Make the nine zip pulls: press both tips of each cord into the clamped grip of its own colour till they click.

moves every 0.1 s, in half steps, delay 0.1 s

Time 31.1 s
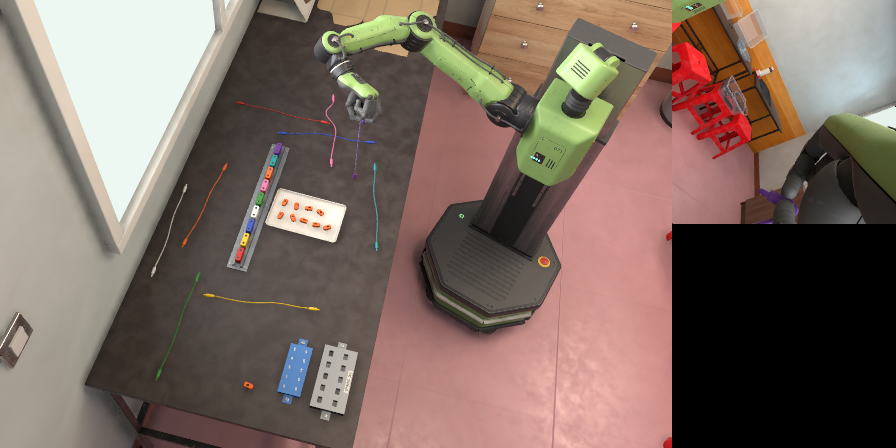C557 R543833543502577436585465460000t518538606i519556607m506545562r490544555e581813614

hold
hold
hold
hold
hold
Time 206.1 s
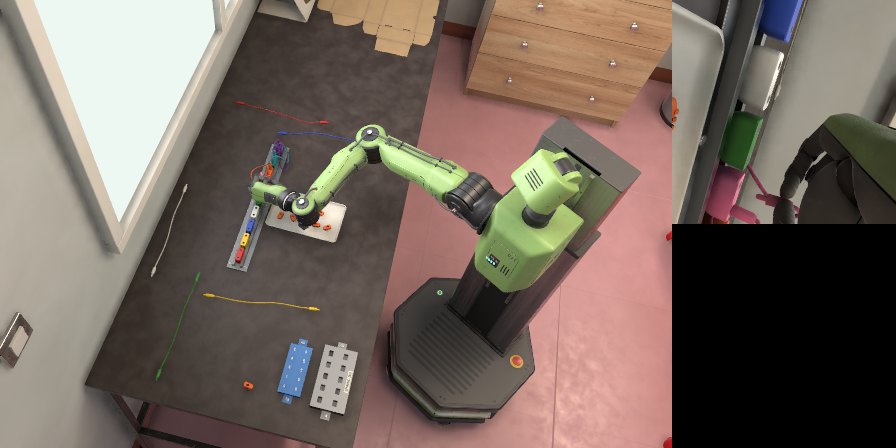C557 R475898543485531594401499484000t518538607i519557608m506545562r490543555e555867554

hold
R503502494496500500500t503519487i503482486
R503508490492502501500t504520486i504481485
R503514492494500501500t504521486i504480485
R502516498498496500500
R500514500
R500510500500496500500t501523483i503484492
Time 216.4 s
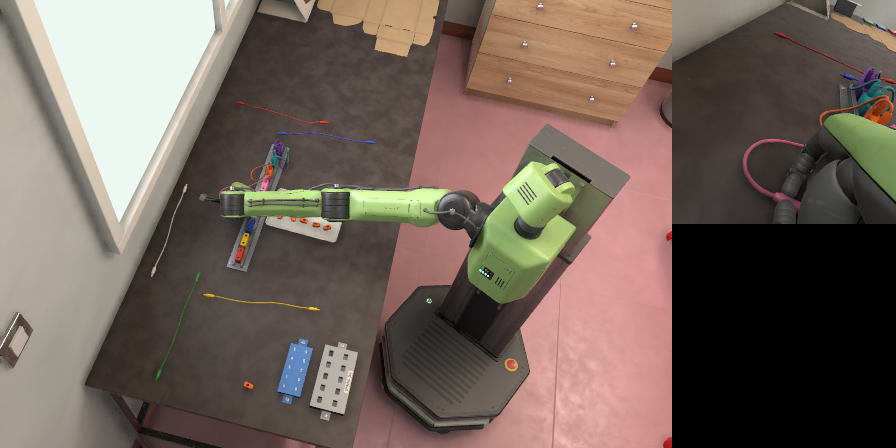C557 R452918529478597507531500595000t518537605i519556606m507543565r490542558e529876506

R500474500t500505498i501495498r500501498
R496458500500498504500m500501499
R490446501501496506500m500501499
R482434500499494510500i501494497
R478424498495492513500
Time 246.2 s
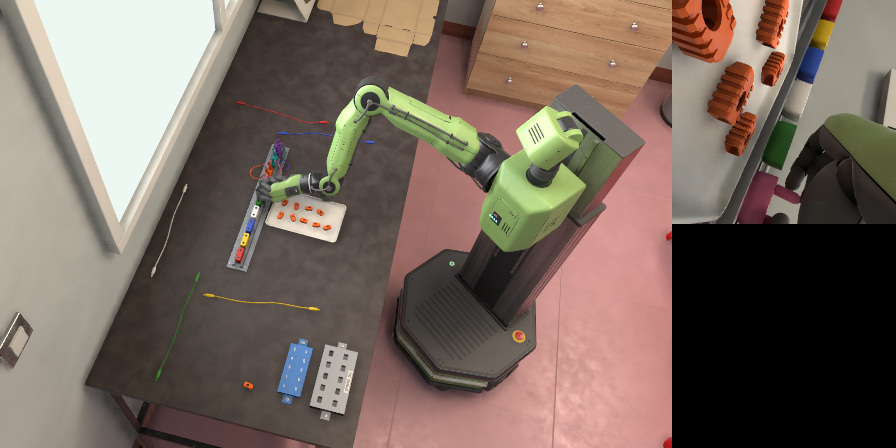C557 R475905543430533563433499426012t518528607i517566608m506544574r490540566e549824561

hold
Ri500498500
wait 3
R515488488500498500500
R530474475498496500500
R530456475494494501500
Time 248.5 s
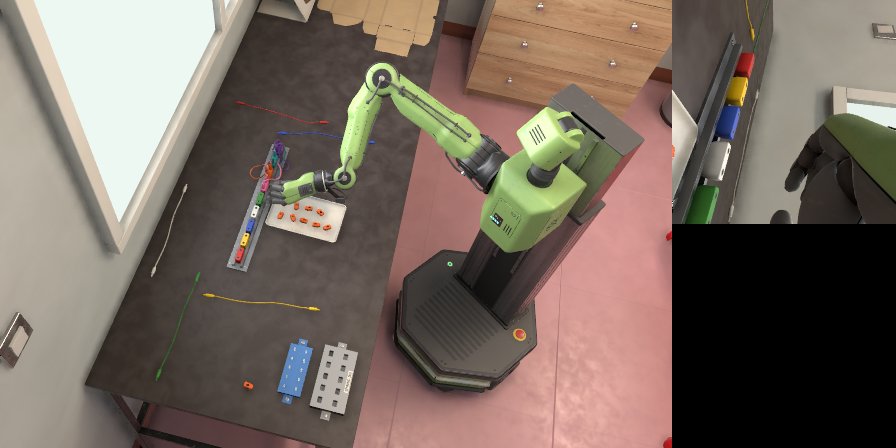C557 R483890524425546547440481422010t518529606i517565608m506544574r490540566e555822572

B500500568
B500500572
B500500573
R502500498 B500500569
B500500562
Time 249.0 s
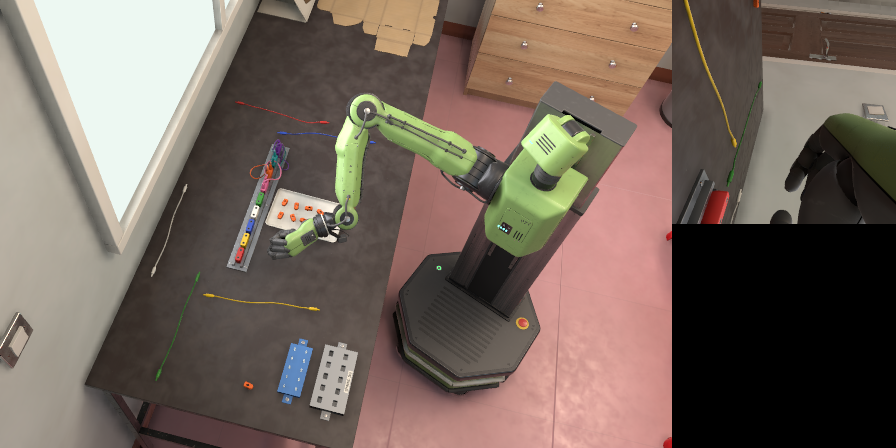C557 R485890477415546526462481409010t518529606i517565608m506544574r490540566e542822542

B500500553
R500498502 B500500541
B500500527
R498498502 B500500512
R498498504 B505500501
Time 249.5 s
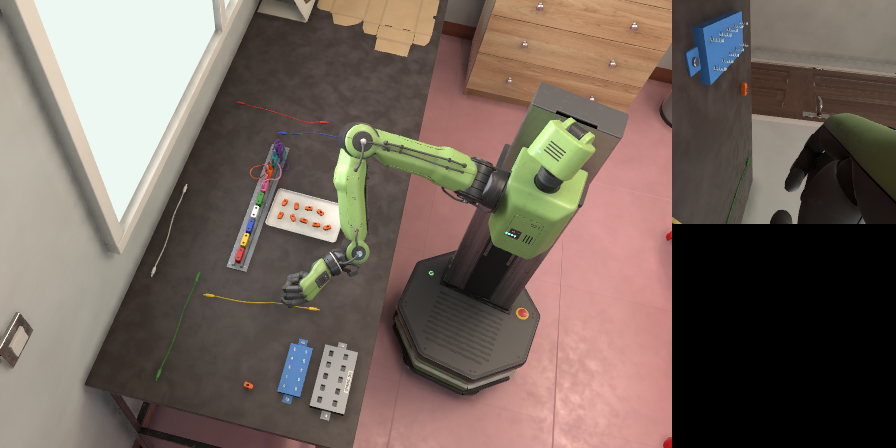C557 R494890445412546511479481404010t518529606i517565608m506544574r490540566e538822519

B516500495
B529500492
B540500490
B550500488
B557499486
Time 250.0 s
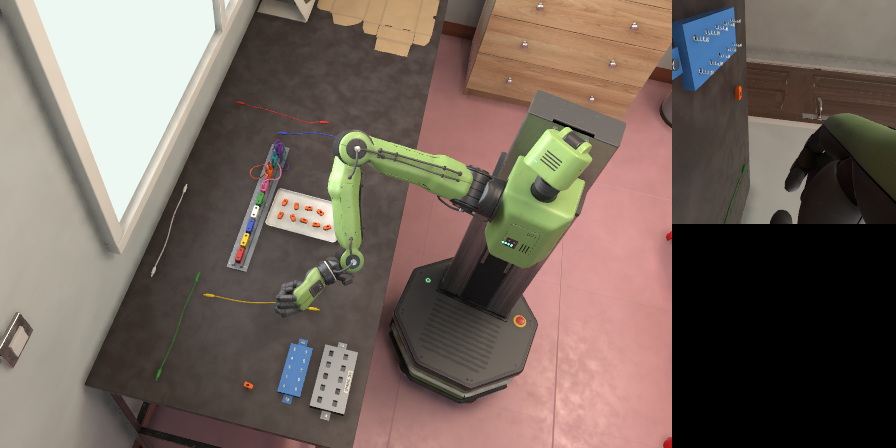C557 R488890437412546511478481404010t518529606i517565608m506544574r490540566e534823512

B562499485
B564499487
B564499488
B561499487
B556499488
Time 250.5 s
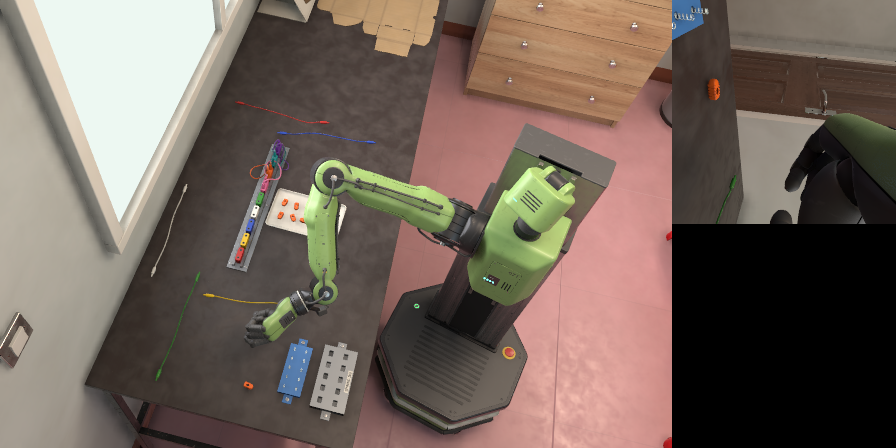C557 R470890417413546516473482406010t518529606i517565608m506544574r490540566e519823489

B548500490
B539500493
B528500494
B516500495
hold
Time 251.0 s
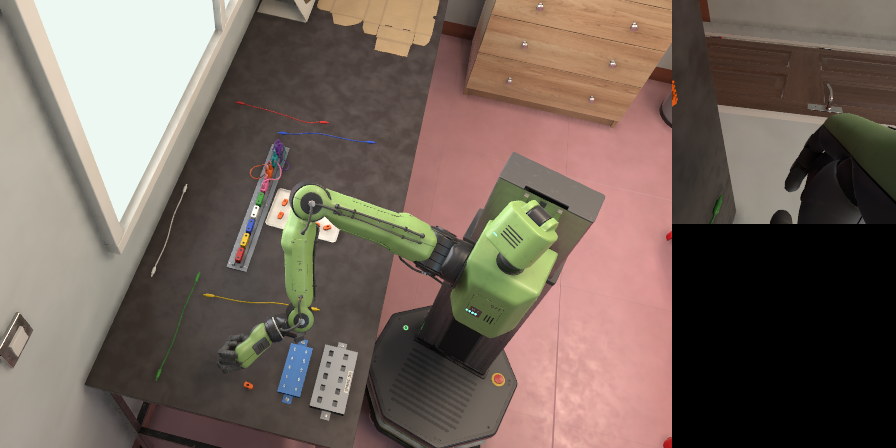C557 R456890402413546519470482407010t518529606i517565608m506544574r490540566e508823472

hold
hold
hold
R500502498
hold
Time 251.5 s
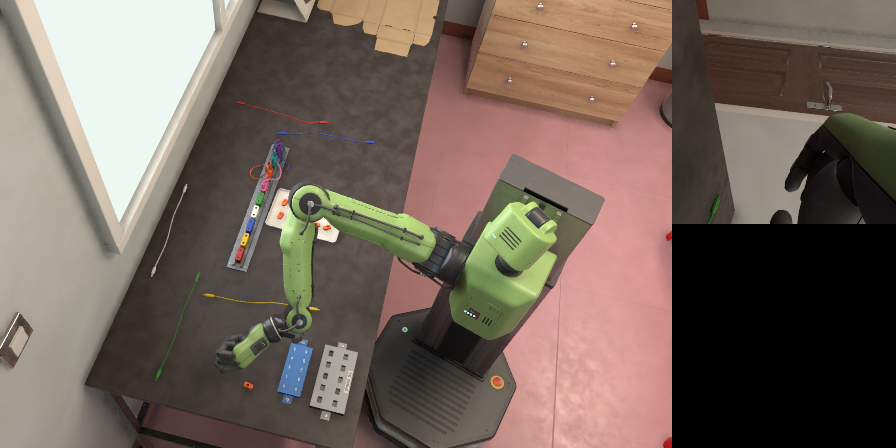C557 R456890402413546519469481407010t518529606i517565608m506544574r490540566e508823472

hold
R501498510494506501500
R498496522488514501500
R497496532484520504500
R498496536482524504500
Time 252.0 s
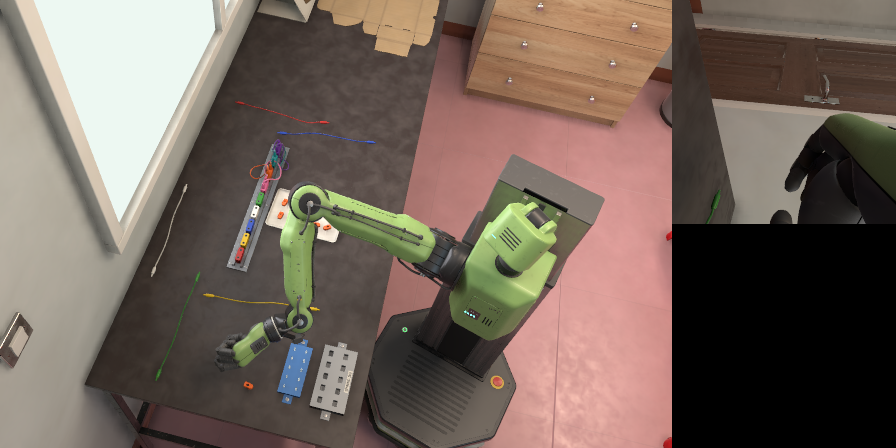C557 R456890404414547522465477409010t518529606i517565608m506544574r490540566e508824473

R498496542480526504500
R495494547478528504500
R495494551476530504500
R493494549474530503500
R493496545474528501500
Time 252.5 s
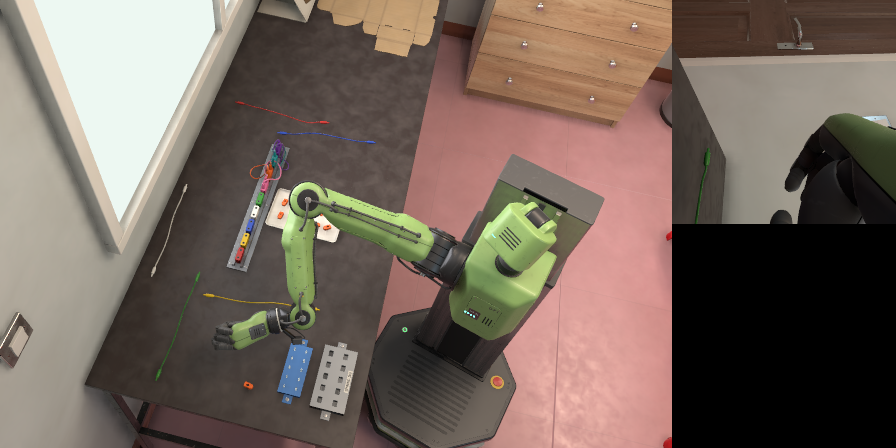C557 R455889416419549533445460427010t518529606i517565608m506544574r490540566e508830479

R488498543474526499500
R484500538473524495500
R479502530471522493500
R474508519471520491500
R469512509471518487500
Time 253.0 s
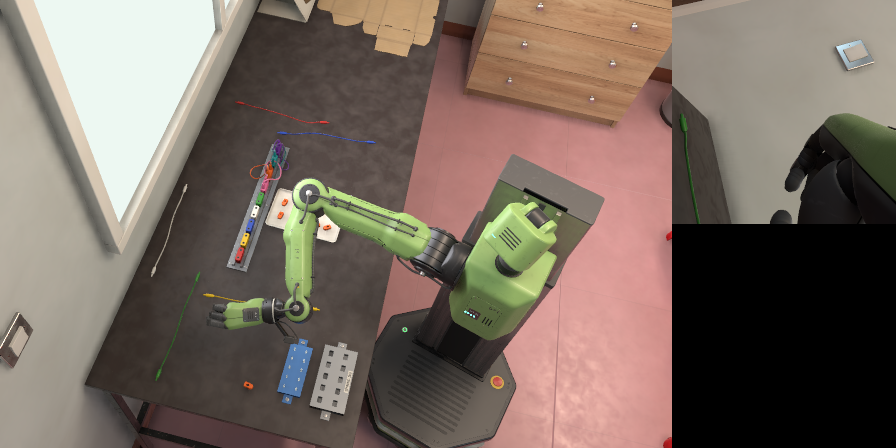C557 R452889427430561537429446454010t518529606i517565608m506544574r490540566e511848491

R466516498470516485500
R461520488472516485500
R458520480472516483500
R457522474472516483500
R455522469472516483500
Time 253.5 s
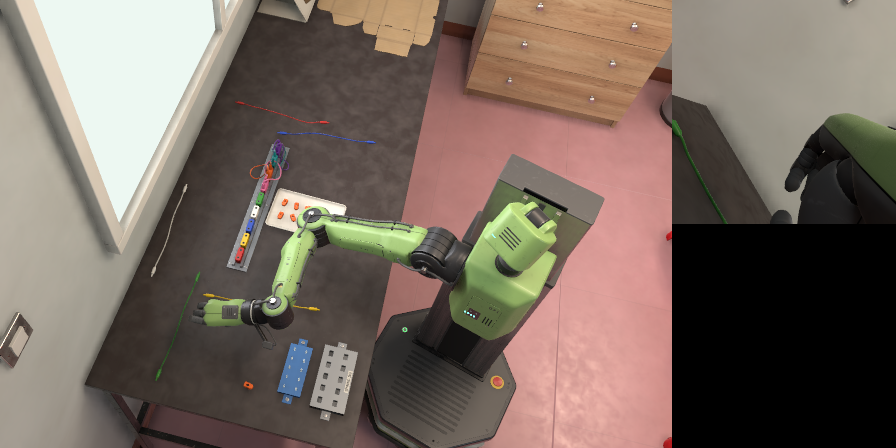C557 R442895425446579528416449482010t518529606i517565608m506544574r490540566e515879485

R452522467472516481500
R454522463474514481500
R454522461474514481500
R454522461474516479500
R453522459476516478500
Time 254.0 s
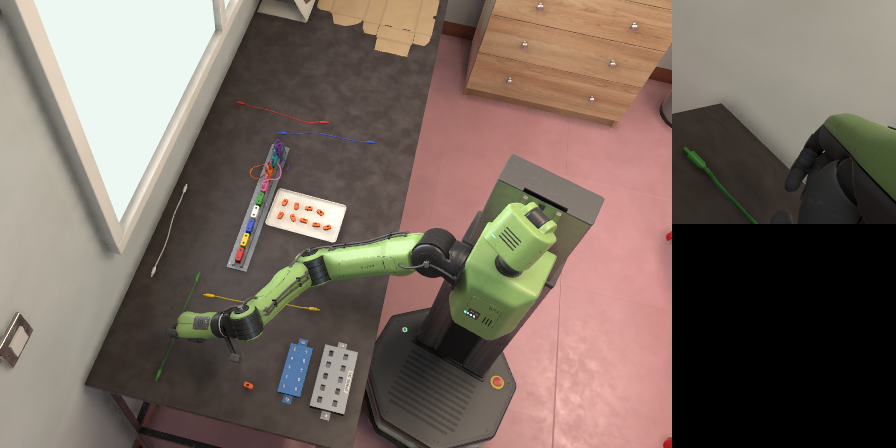C557 R430902414466593512407465506010t518529606i517565608m506544574r490540566e514890462

R457522458476514478500
R460520460476514478500
R464518464476514480500
R469516469476512482500
R475516476480510486500
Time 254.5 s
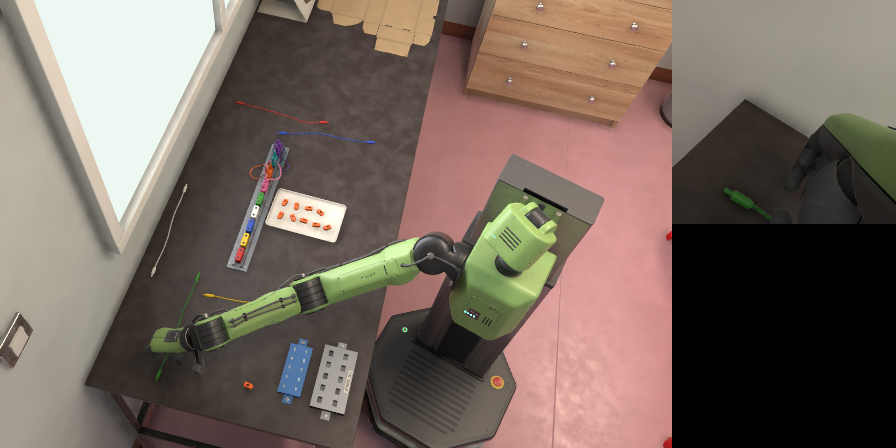C557 R420908402487599493403489524010t518529606i517565608m506544574r490540566e511881438

R484516484485508490500
R495524490
R500530498
R500522502
hold
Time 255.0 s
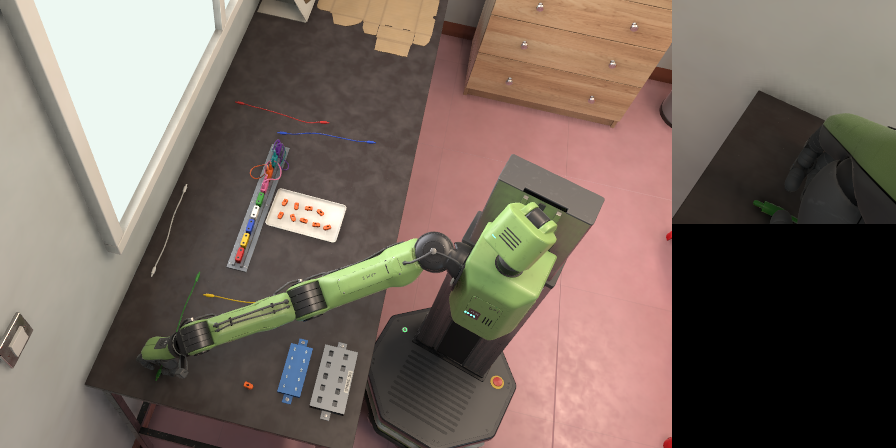C557 R417914397495598482405500530010t518529606i517565608m506544574r490540566e510874431

hold
hold
hold
R498500502
hold
hold
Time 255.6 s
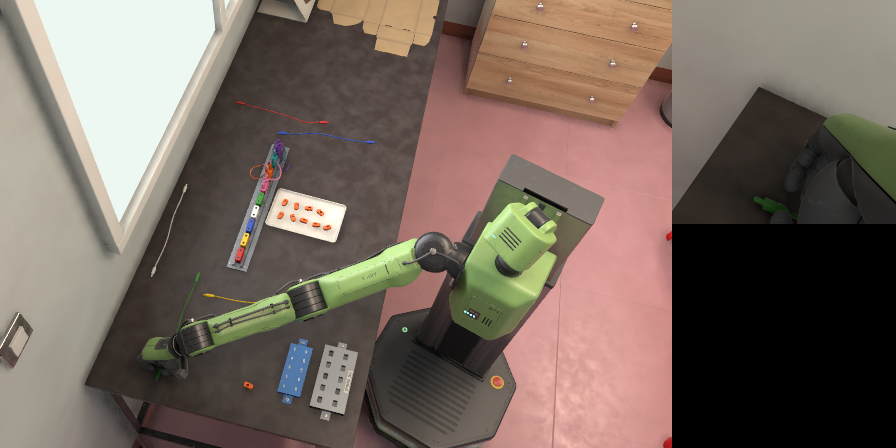C557 R417915397494598482405500530010t518529606i517565608m506544574r490540566e510874431

hold
R500506500
R500510500
R500512500
R500512498t500503500i501497500
R500512498t500502499i501497499
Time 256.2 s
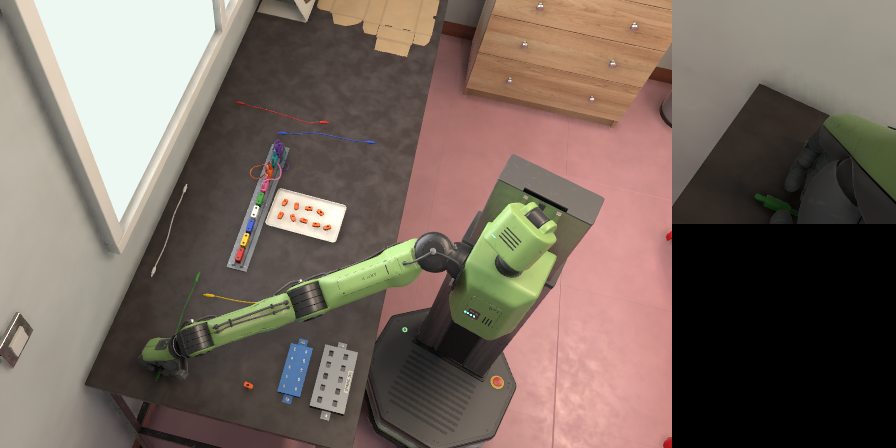C557 R416917397494598482405500530010t518530606i517565608m506544574r490540566e510874431

R500510500t500502500i500497500
Rt500503499i500496499
Rt501508497i501492496m500500497r500500497
Rt501513494i502487493
Rt501512494i502488494m501500497r500500497
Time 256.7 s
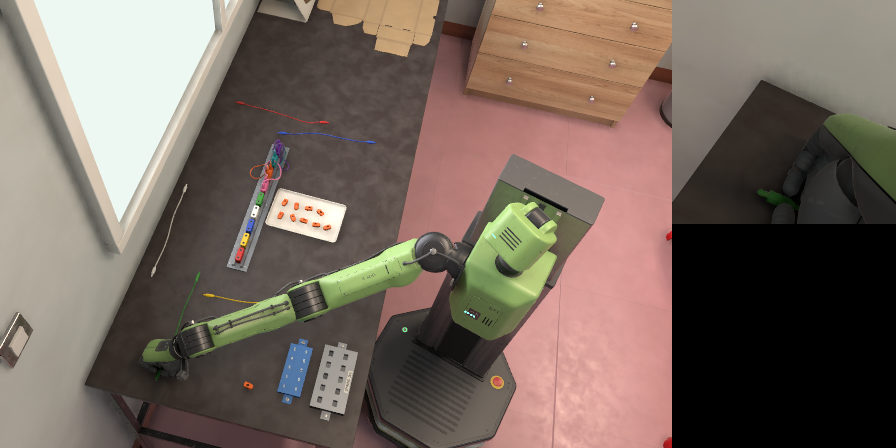C557 R416918397494598482405500530000t518536604i519558605m506544572r490540564e510874431

Rt500508497i501492497m501500497r500500497
Rt500503499i501496499m500500497r500500497
Rt500501500i501498500m500500497
Rm500500497r500501497
Rt500504499i501495499m500500497
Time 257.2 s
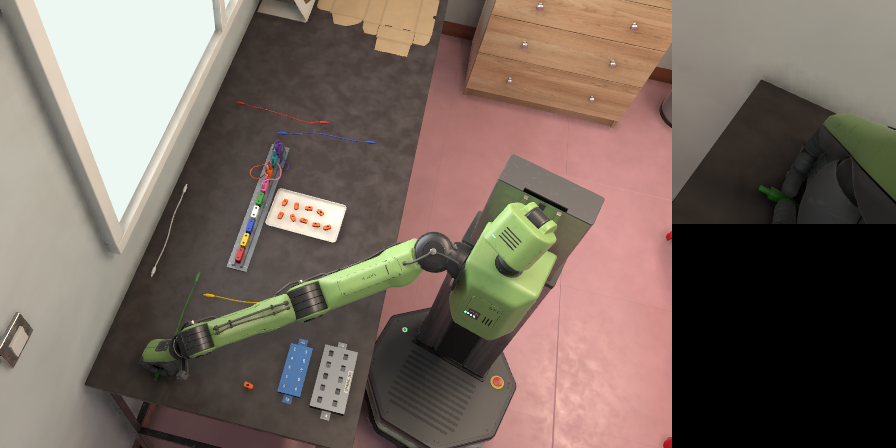C557 R416918397494598482405500530000t518537604i519557606m506544568r490540560e510874431

Rm500500497r500501497
Ri500495498m500500497r500501498
R500500498t500507497i500493497m500501498
R500488500t501509496i501492496r500501499
R500474500502498500500t500505498i501495498m500501499r500501499
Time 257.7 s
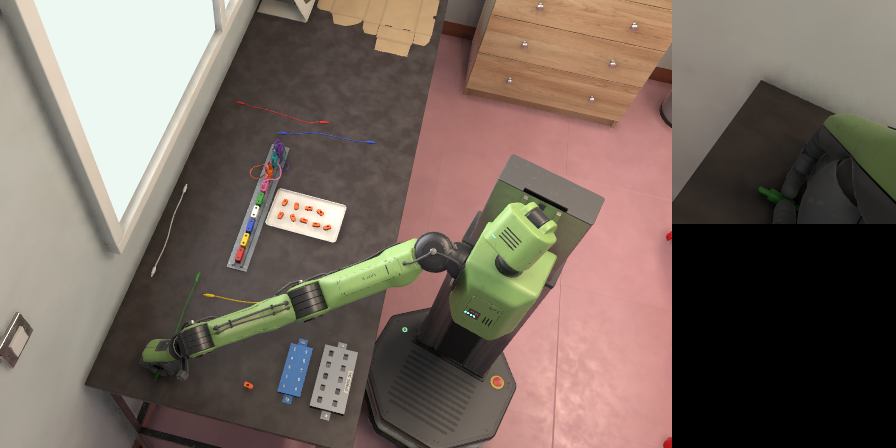C557 R416918397494598482405500530000t518537605i519556607m507544563r490542557e510874431

R498458502504494504500
R496450504507490505500i501495497
R493444509513484509500
R491438509515478512500
R491434509520474516500
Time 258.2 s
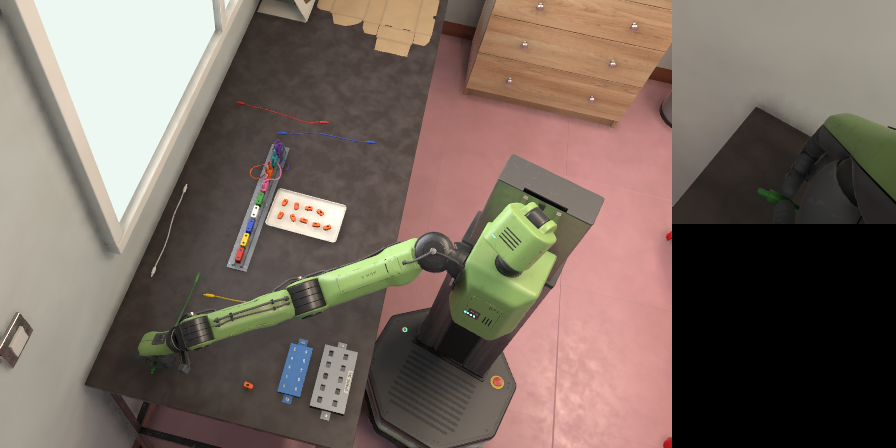C557 R415906399491599489402493520000t518537605i519556607m507545563r490543556e509873433

R491430509520474518500
R491428511520474518500
R489428511522474518500
R487428513522476518500
R487430513522478518500
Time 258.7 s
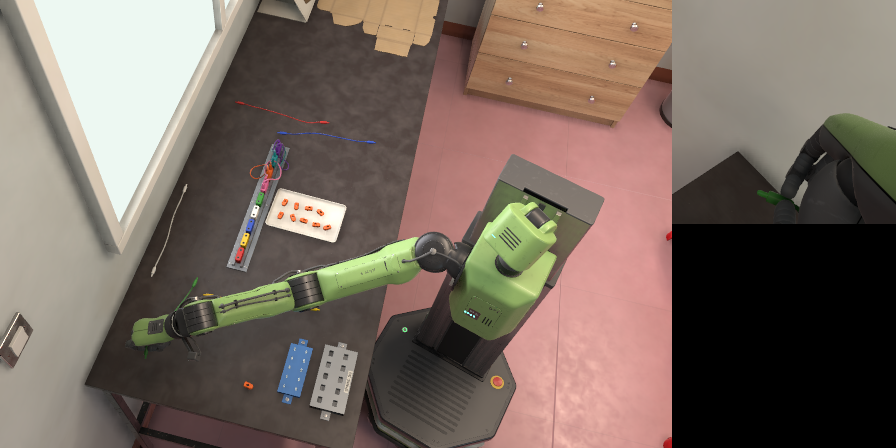C557 R412887403475597504403476493000t518538605i519556607m507545563r490543556e508872436

R487432513522478520500
R486434518524478520500
R482434520524480522500
R480434520524482522500
R480434522524482522500
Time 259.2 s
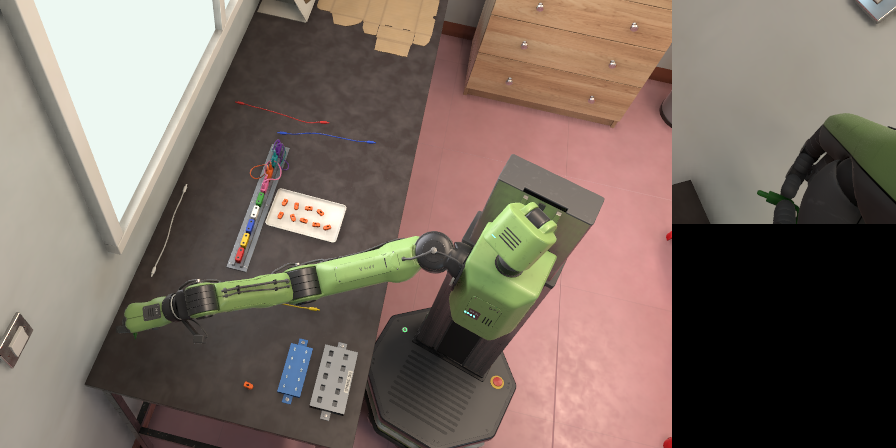C557 R407868408456588518413463467000t518538605i519556607m507545563r490543556e506868439

R480434522526484521500
R482434520526484521500t501504498
R482436520526484521500t501505497i501494496
R482434520526486521500t501504498i501495497
R484434518527488523500t501505497i501494496
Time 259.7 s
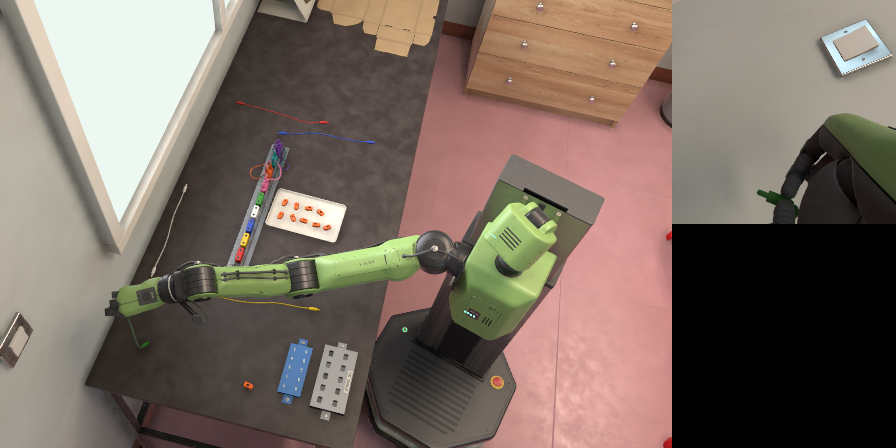C557 R401850414436571529428458445000t518537605i519556607m507545563r490543556e505863441

R489438513526488521500t500504498i501495497
R491442507524490520500
R492452505520492516500
R496462502516494514500
R498478500
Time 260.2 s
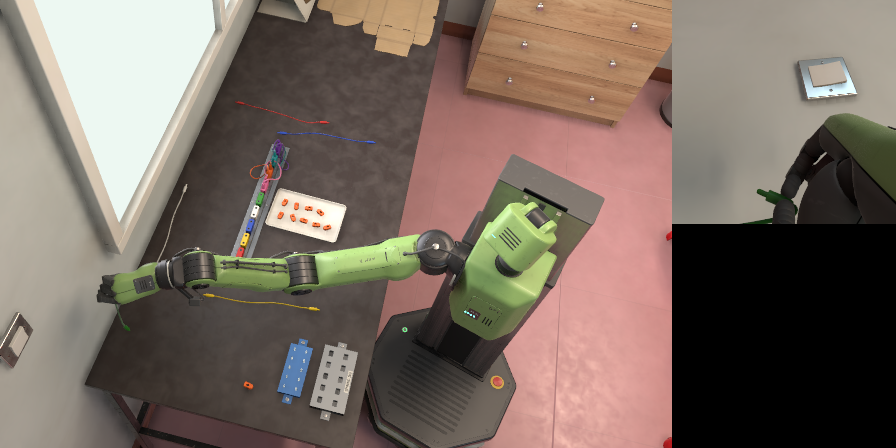C557 R397834417422552536441460430000t518537605i519556607m507545563r490543556e504858441

hold
R500500500502500500500
hold
R500500500500500500500
hold
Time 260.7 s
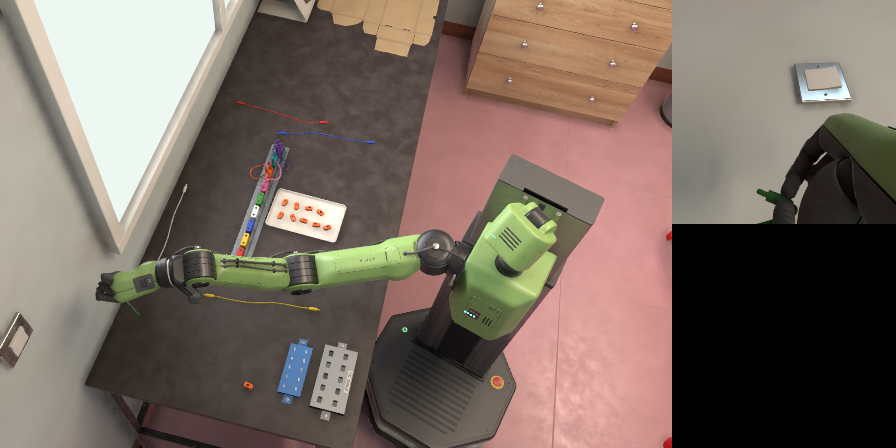C557 R397832417421549537443461428000t518537605i519556607m507545563r490543556e504857441

hold
R502500500 B494500496
B481500488
B465501478
R505492512 B453501471
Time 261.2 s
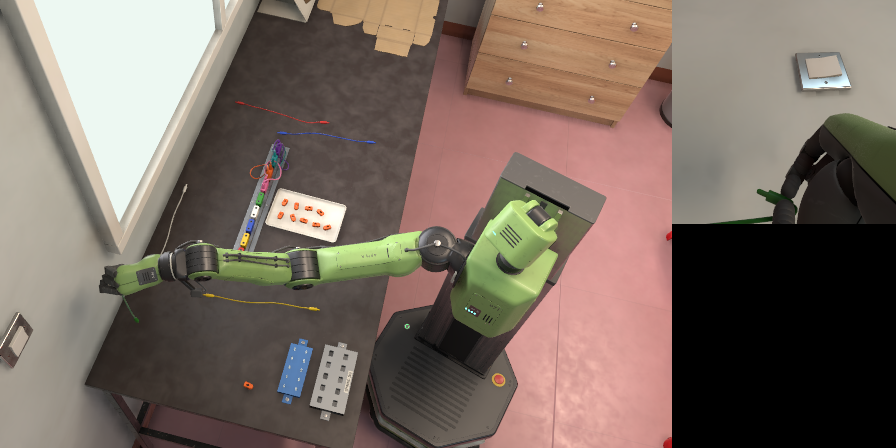C557 R398833426422549539441461429000t518537605i519556607m507545563r490543556e506857446

B445502467
R502496500 B443502466
B447501469
R500500498 B456501474
Rt500505498i501494496 B468501480
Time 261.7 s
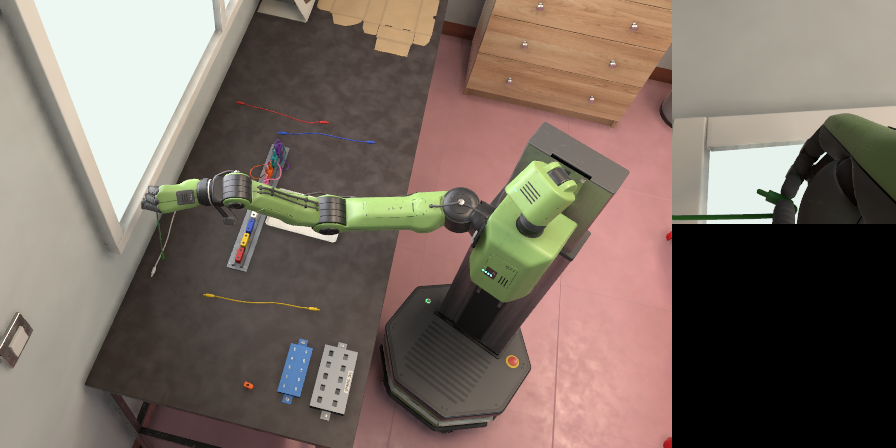C557 R415831480427549547433460437000t518537605i519556607m507545563r490543556e522857484

B483500489
R497504492
R497504490
hold
hold
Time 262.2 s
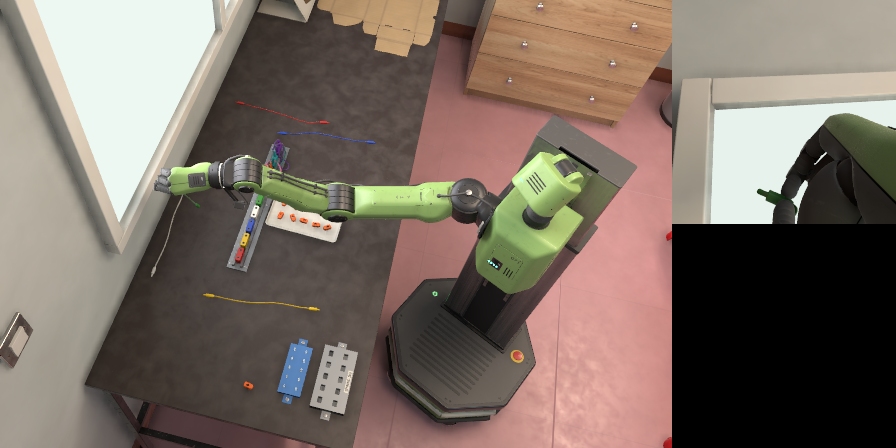C557 R418832490428549549431461439000t518537605i519556607m507545563r490543556e528857495

hold
Rt500506498i501495498
hold
hold
hold
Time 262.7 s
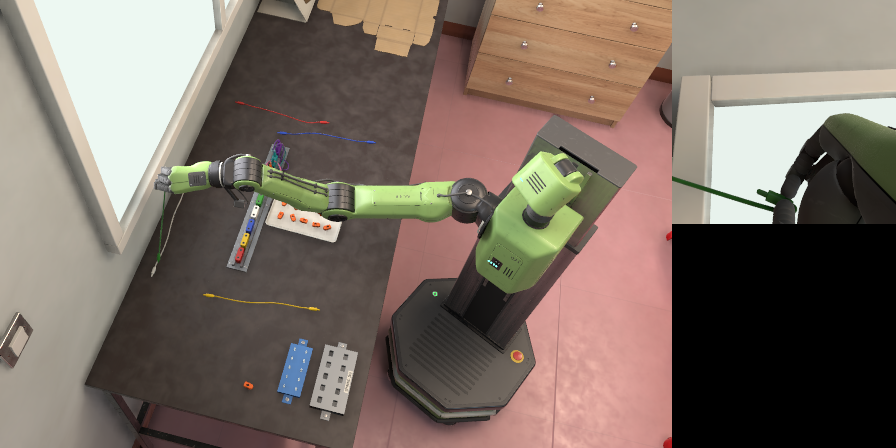C557 R418832491428549550431461439000t518538606i519556608m507545563r490543556e528857496

hold
hold
hold
hold
hold
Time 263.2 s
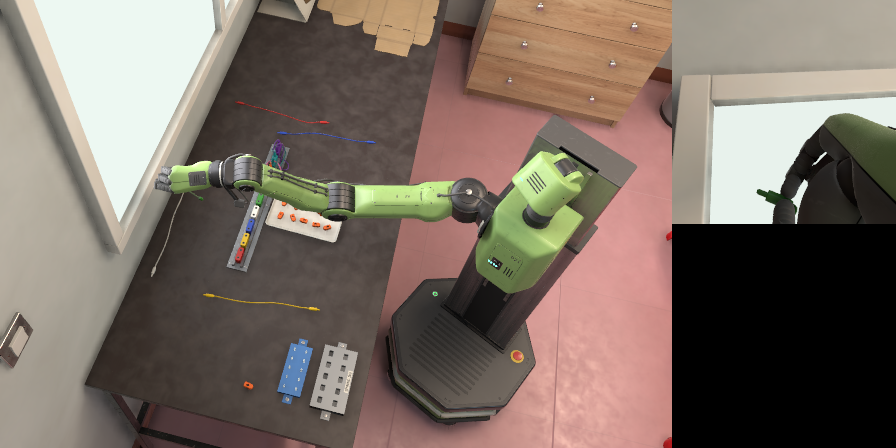C557 R419832491428549550431461439000t518538606i519556608m507545563r490543556e528857496

hold
Rt500506497i501493497
hold
hold
hold
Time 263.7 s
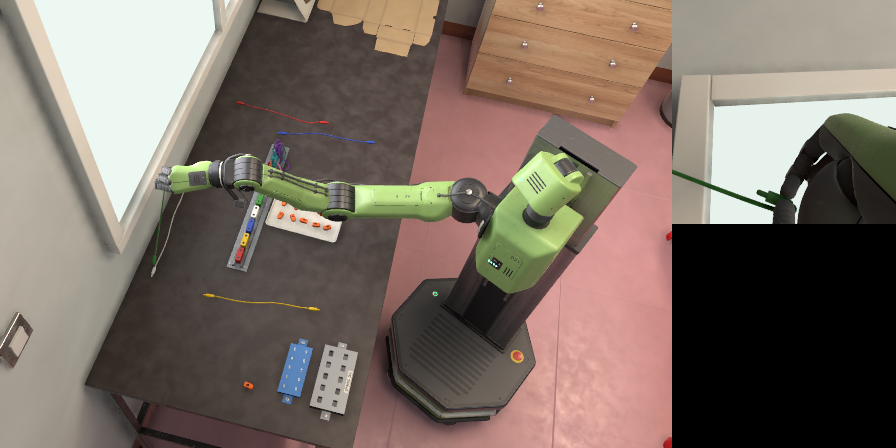C557 R419832491428549550431461439000t518538606i519556608m507545563r490543556e528857496

hold
hold
hold
hold
hold
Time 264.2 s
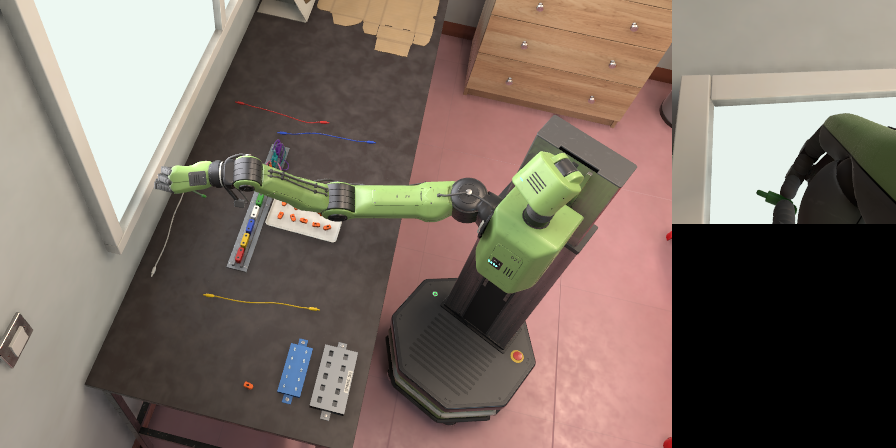C557 R419832491428549550431461439000t518538606i519556608m507545563r490543556e528857496

hold
hold
hold
hold
hold
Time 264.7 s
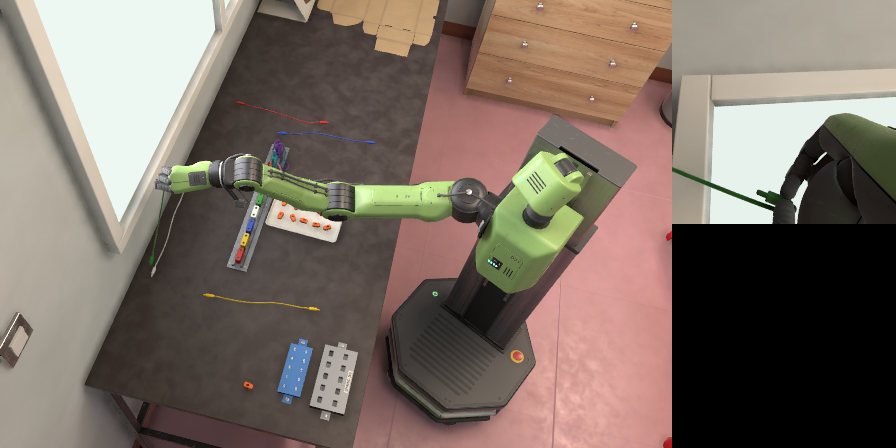C557 R419832491428549550431461439000t518538606i519556608m507545563r490543556e528857496

hold
hold
hold
hold
hold
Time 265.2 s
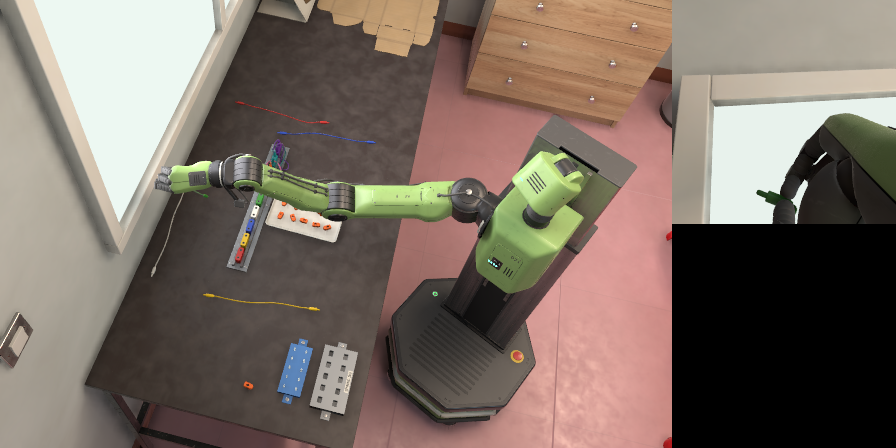C557 R419832491428549550431461439000t518538606i519556608m507545563r490543556e528857496

hold
hold
hold
hold
hold
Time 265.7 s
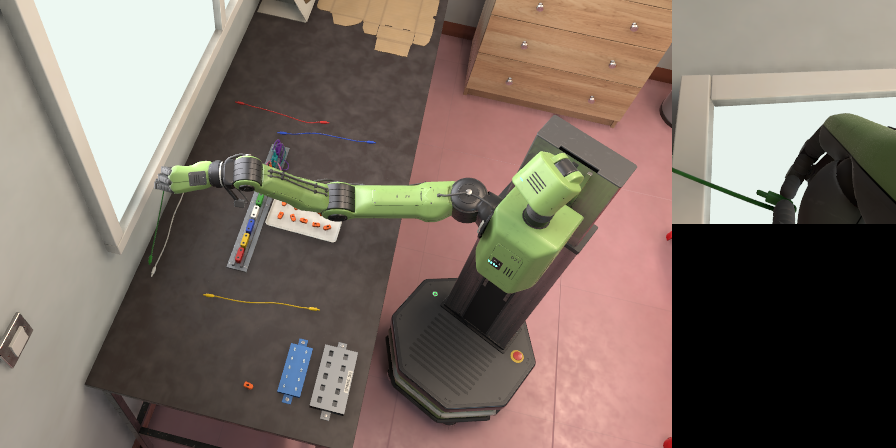C557 R419832491428549550431461439000t518538606i519556608m507545563r490543556e528857496

hold
hold
hold
hold
hold
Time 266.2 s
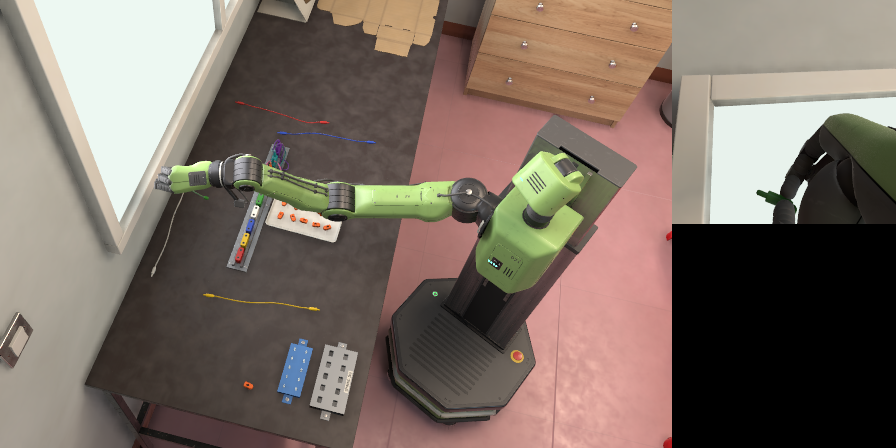C557 R419832491428549550431461439000t518538606i519556608m507545563r490543556e528857496

hold
hold
hold
hold
hold
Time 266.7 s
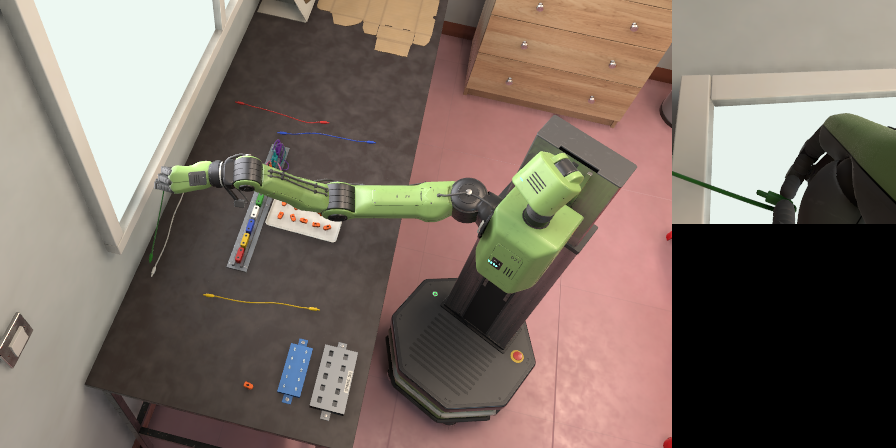C557 R419832491428549550431461439000t518538606i519556608m507545563r490543556e528857496

hold
hold
hold
hold
hold
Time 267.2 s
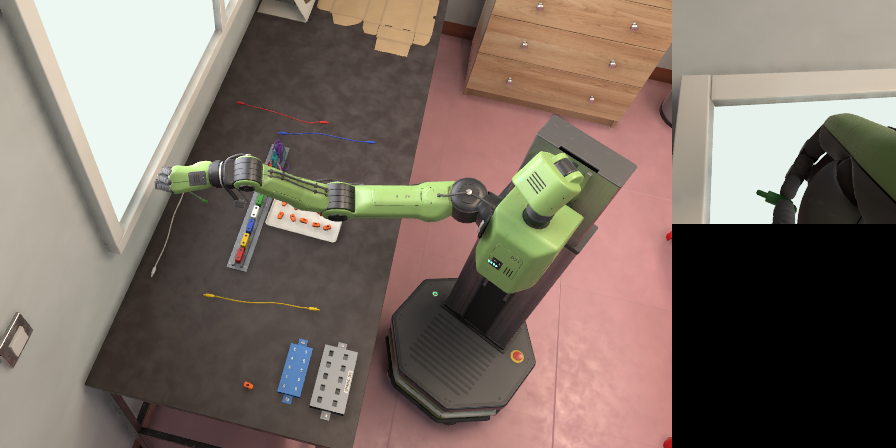C557 R419832491428549550431461439000t518538606i519556608m507545563r490543556e528857496

hold
hold
hold
hold
hold
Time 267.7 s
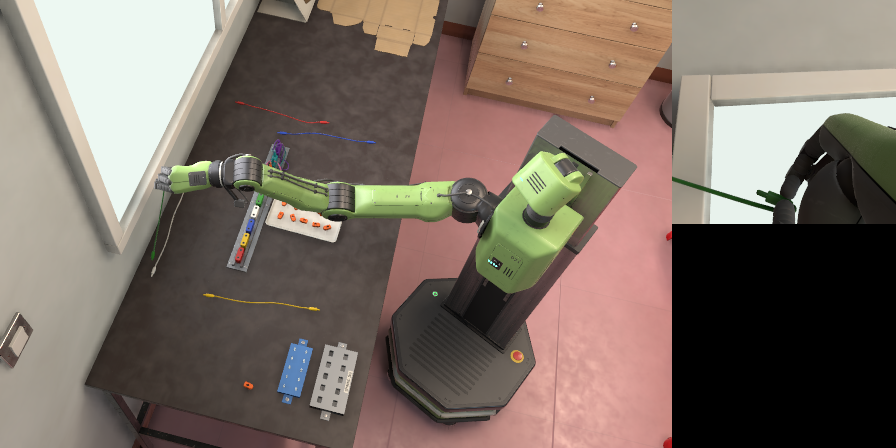C557 R419832491428549550431461439000t518538606i519556608m507545563r490543556e528857496

hold
hold
hold
hold
hold
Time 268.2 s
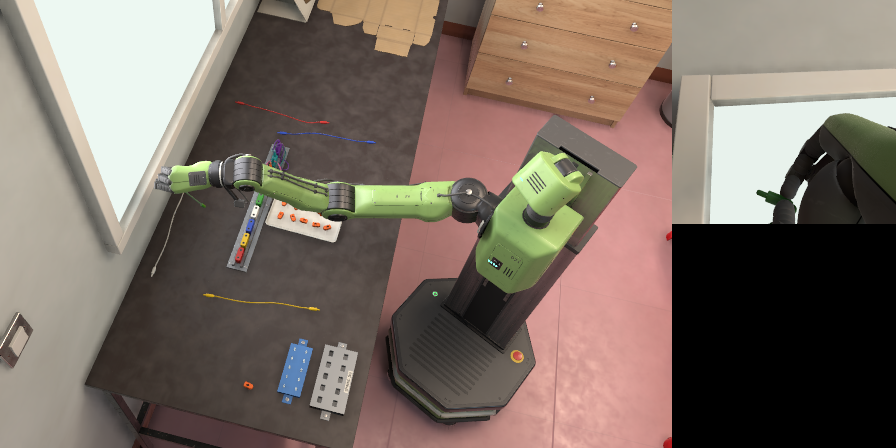C557 R419832491428549550431461439000t518538606i519556608m507545563r490543556e528857496

hold
hold
hold
hold
hold
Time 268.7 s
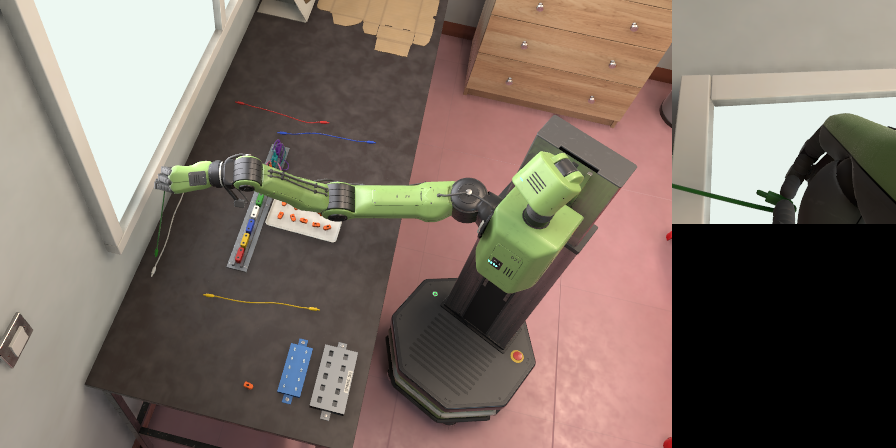C557 R419832491428549550431461439000t518538606i519556608m507545563r490543556e528857496

hold
hold
hold
hold
hold
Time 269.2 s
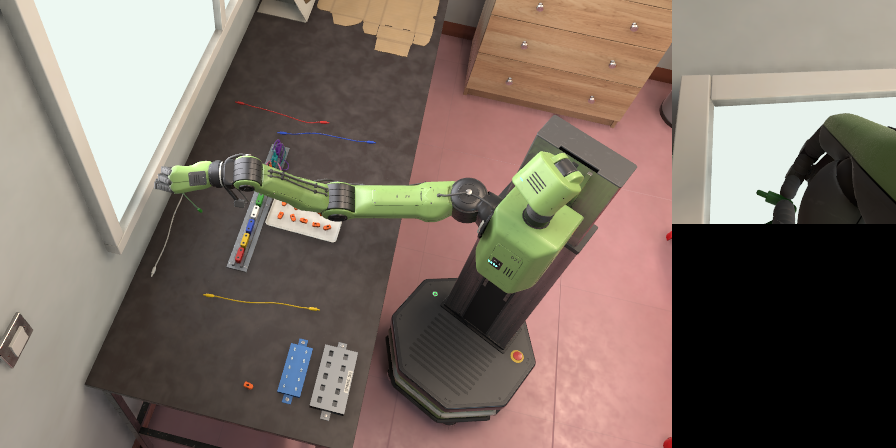C557 R419832491428549550431461439000t518538606i519556608m507545563r490543556e528857496

hold
hold
hold
hold
hold
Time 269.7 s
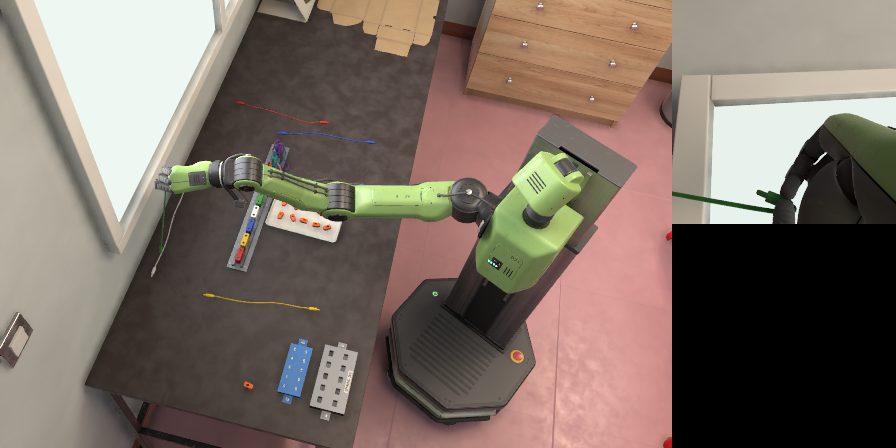C557 R419832491428549550431461439000t518538606i519556608m507545563r490543556e528857496

hold
hold
hold
R501520510502504498500
R504544524503506494500
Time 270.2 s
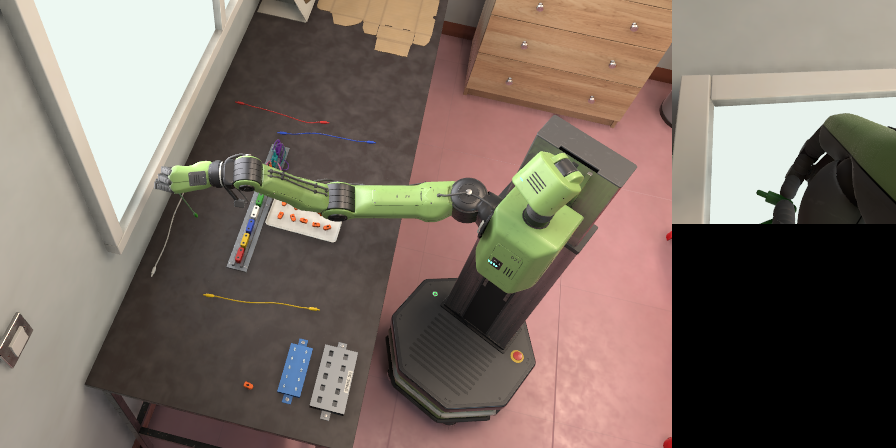C557 R419832491428549550431461439000t518538606i519556608m507545563r490543556e528857496

R505564534505510491500
R512572539507512491500
R531572545509516489500
R552564553511520487500t500508496i501492496
R566554555511524487500t501509495i502491495
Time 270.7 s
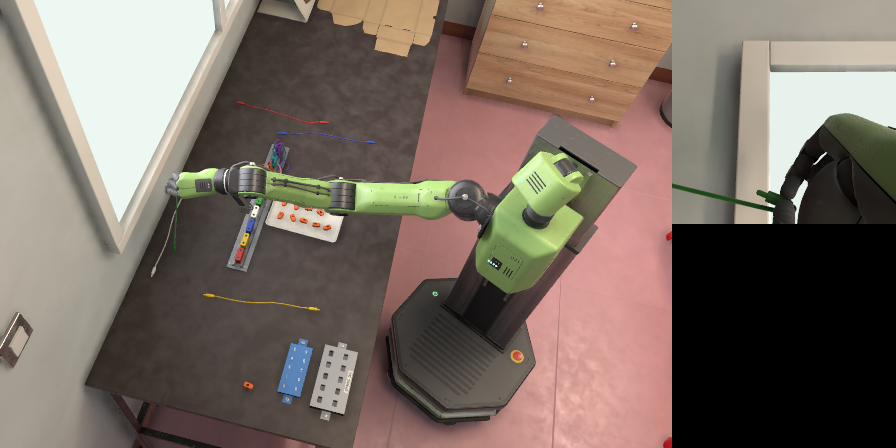C557 R424850502439551561422471445000t518538606i519556608m507545563r490543556e531866506

R572548555511526487500t501511494i502490494
R576542554513528487500t501512493i502488492
R580536554515532488500t501513492i501487491
R580532554515532490500t501514491i501486490
R576530554515534490500
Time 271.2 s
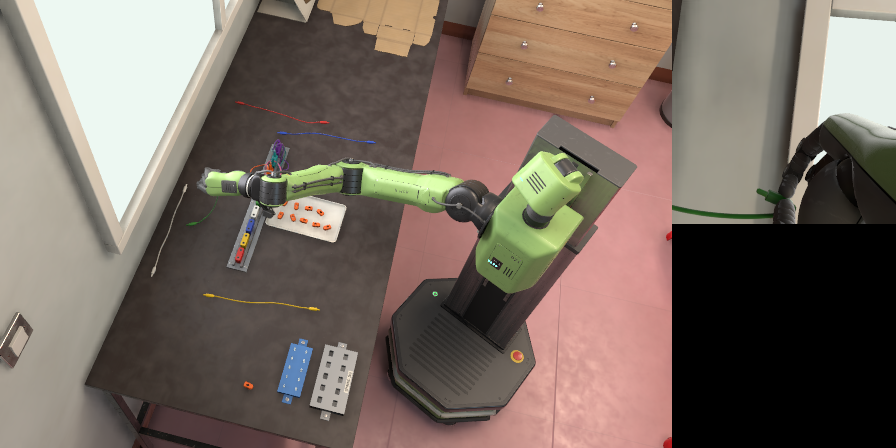C557 R445862517462547579408485465000t518538606i520556608m507545563r490543556e538871527

R572536553515536490500
R570544551515536492500
R567556547517534492500
R563568546515532492500
R554578539511526493500
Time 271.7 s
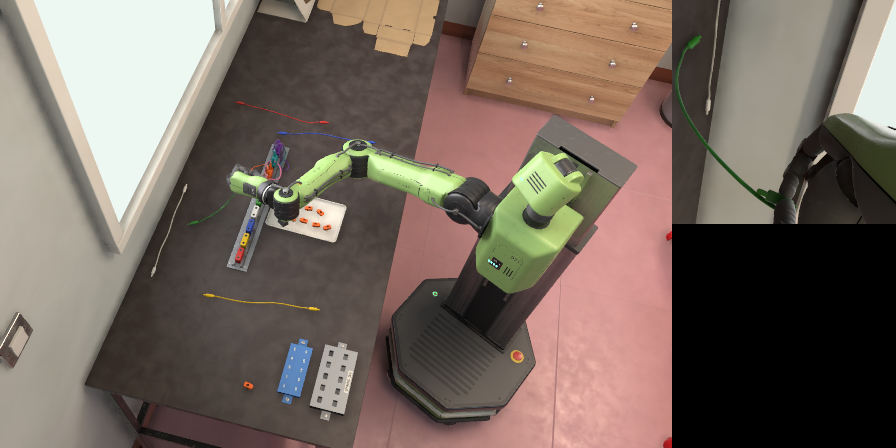C557 R465874531491536593400495493000t518538606i520556608m507545563r490543556e543865539

R543580530507520493500
R530576519504508496500
R517568510502500498500
R506556503500494498500t502512493i501487492
R502542500498494498500t501508496i500491495r500501499
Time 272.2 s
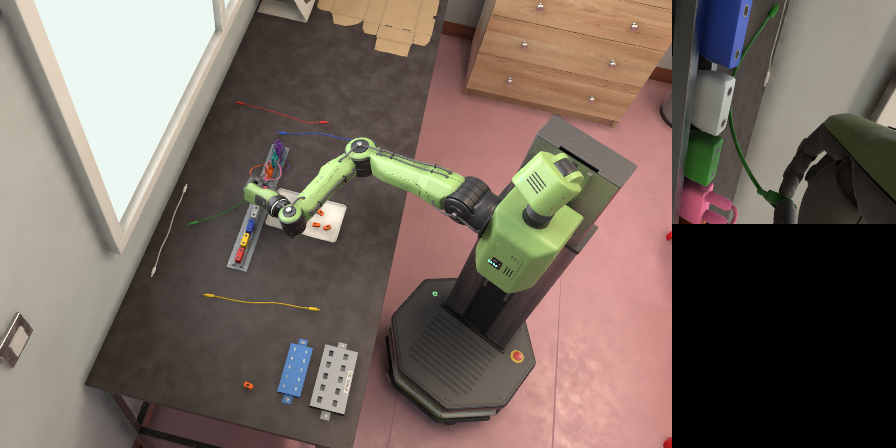C557 R474894537502530595400499502000t518538606i520556608m507545563r490543556e547869543

R500522498498496500500t501506497i500493496
hold
hold
Rr500500501
R500500500
hold
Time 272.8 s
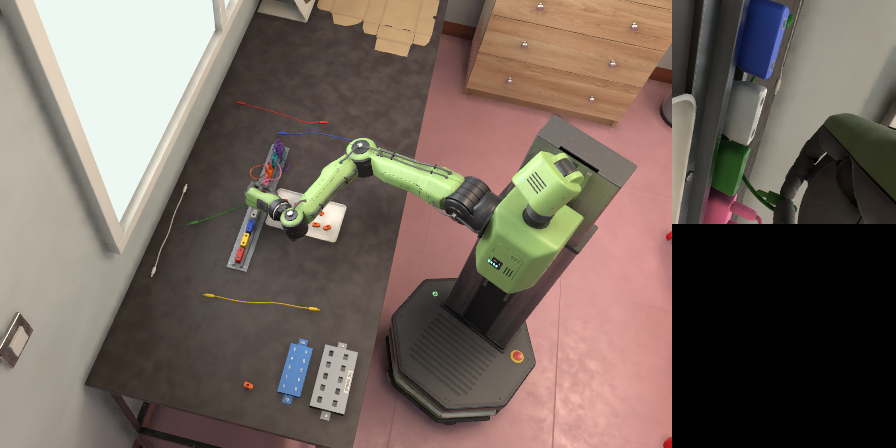C557 R474898537499531595400499500000t518538606i519556608m507545563r490544555e548870544

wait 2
R502504498498502500500t501509495i502491494
R504510498496502498500i502490494
R502514498t501510495
R500516500498498500500
R500516500500496500500
